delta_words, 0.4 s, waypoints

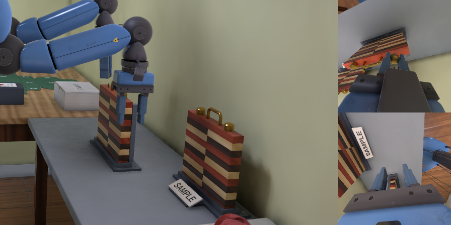R -71 323 1267, -1 100 0, -93 -1 -37, 44. L -181 271 1622, 6 100 0, 11 -1 99, 25. Base. Camera 520, 2 23 97, 100 -9 0

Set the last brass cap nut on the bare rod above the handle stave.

R right 0 L right 6 down 4 tipleft 2 close 25 B500500500
